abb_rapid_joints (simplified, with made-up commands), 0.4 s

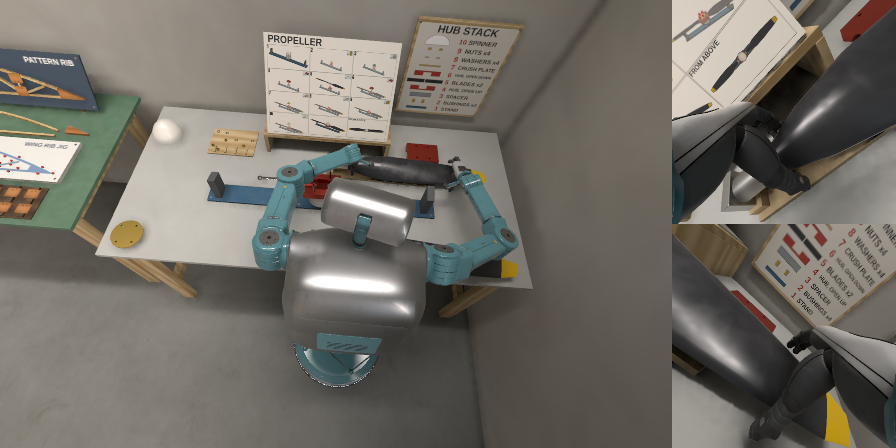R joints 56 58 -56 76 48 -30 28, 649 -436 54, 29 0 -96, 96 -1 29, 96, tips 15 -21 118, 21 114 120, 4 115 121. L joints 83 4 -87 57 43 -63 63, 656 11 57, 0 0 -100, -100 1 0, 74, tips 15 -2 124, 21 -91 126, 4 -92 125. Torso joints 275. Base. Camera -271 63 1199, 47 0 -88, 8 -100 4
T_ROB_R: MoveAbsJ [55.9,57.7,-55.7,75.6,47.9,-29.8,27.7], v10, fine, tool0;
T_ROB_R: g_MoveTo 96.0;
T_ROB_R: Set_thumb [15.0,-20.6,118.5];
T_ROB_R: Set_index [21.2,113.8,119.6];
T_ROB_R: Set_middle [4.0,114.7,120.7];
T_ROB_L: MoveAbsJ [83.2,4.2,-87.3,57.5,43.3,-62.7,63.3], v10, fine, tool0;
T_ROB_L: g_MoveTo 74.5;
T_ROB_L: Set_thumb [15.3,-2.1,124.4];
T_ROB_L: Set_index [21.2,-91.2,125.6];
T_ROB_L: Set_middle [4.0,-92.0,125.3];
Set_torso [274.8];
Set_base [0.0,0.0,0.0];

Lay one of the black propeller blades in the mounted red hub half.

T_ROB_R: MoveAbsJ [55.9,57.8,-55.7,75.7,47.9,-29.8,27.7], v10, fine, tool0;
T_ROB_R: Set_thumb [15.0,-14.6,121.5];
T_ROB_R: Set_index [21.1,106.5,123.6];
T_ROB_R: Set_middle [4.0,107.7,124.2];
T_ROB_L: g_MoveTo 64.0;
T_ROB_L: Set_thumb [15.4,-8.2,124.4];
T_ROB_L: Set_index [21.1,-86.3,125.6];
T_ROB_L: Set_middle [4.0,-85.5,125.3];
